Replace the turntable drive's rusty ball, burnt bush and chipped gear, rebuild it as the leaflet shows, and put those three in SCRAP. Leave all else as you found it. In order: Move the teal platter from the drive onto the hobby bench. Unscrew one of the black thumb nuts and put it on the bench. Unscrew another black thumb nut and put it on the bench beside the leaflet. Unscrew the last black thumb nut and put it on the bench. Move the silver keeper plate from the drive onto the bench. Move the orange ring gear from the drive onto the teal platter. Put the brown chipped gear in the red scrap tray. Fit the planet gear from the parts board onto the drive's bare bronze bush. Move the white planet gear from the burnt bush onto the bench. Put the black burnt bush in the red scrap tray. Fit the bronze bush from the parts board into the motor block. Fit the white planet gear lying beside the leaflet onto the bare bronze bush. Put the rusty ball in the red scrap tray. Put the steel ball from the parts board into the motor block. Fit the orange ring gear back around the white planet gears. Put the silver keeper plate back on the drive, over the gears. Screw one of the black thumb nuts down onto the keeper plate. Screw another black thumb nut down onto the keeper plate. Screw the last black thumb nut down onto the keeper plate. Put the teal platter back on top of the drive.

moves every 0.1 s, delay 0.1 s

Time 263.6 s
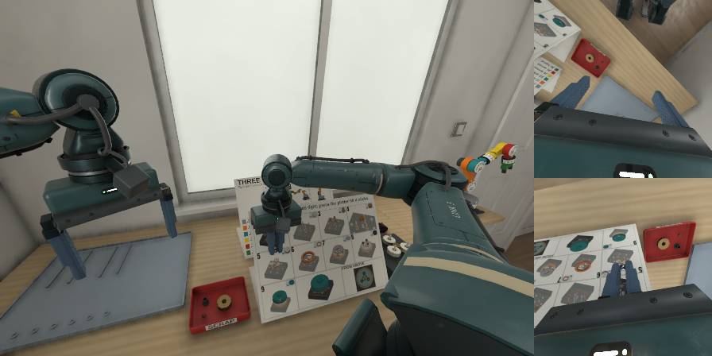C524 R505594346500600500406500467011e580544336 L448559310500600500426500433110e407520249

B482462484
B482461484
B481460483
B481459483
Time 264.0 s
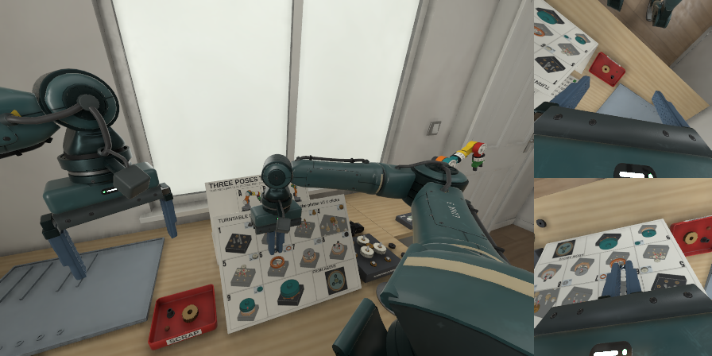C524 R505594346500600500406500467011e577544335 L448559310500600500426500433110e404520248

B481459483
B481460483
B481461483
B482462484
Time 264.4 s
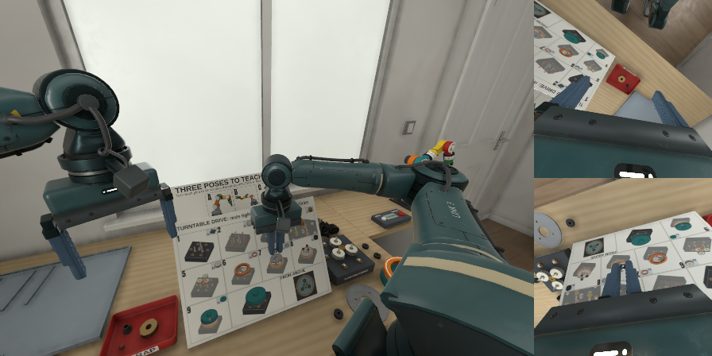C524 R505594346500600500406500467011e580544336 L447559310500600500426500433110e406520249

B483463485
B484465486
B485467486
B486469487
